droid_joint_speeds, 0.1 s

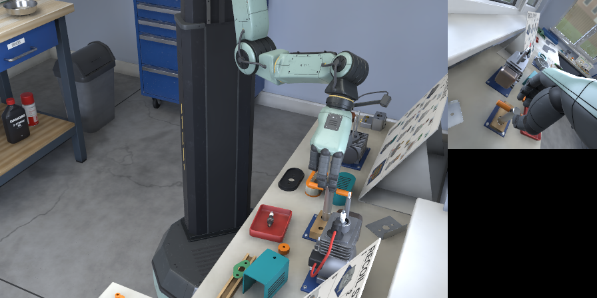R joints -19 7 103 -33 -90 58, 577 68 150, 0 0 -100, 72 -70 0, 32, tips 20 32 148, 30 86 150, 8 80 149, -14 48 79. Torso joints 789. Camera 1486 -505 887, -80 27 -53, 31 95 0

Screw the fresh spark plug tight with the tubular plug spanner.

[0.00, -0.06, -0.08, 0.02, 0.16, 0.01, 0.76, 0.000, 0.000, 0.000, 0.000, -0.012, 0.000, 0.000, 0.000, 0.000, 0.000, 0.000, 0.000, 0.000]
